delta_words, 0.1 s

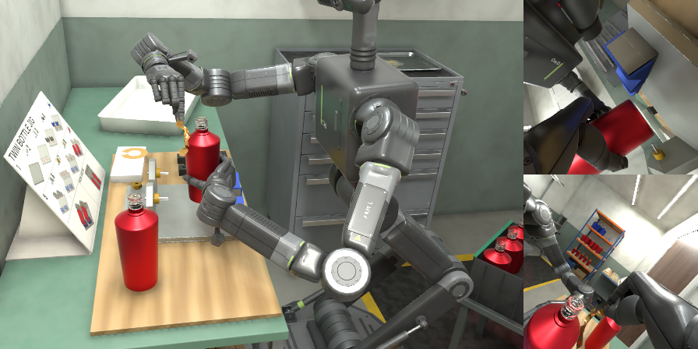R -168 447 1131, 24 82 -52, 35 -57 -74, 0, tips 14 41 125, 16 53 126, 6 44 68, -10 41 61, -21 40 55. L -118 615 1173, -66 9 75, -75 -2 -66, 70, tips 15 0 124, 22 -84 126, 5 -85 126, -12 -86 121, -26 -89 109. Base. Camera 762, 2 46 89, 100 -5 0

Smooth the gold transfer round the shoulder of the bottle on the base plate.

R right 4 up 14 near 11 tipaway 0t501506498i501494498m500500500r500500500l500500500 L up 2 near 1 tipaway 0 close 15t496444489i499530495m500517497r500509500l499503501 B500500500
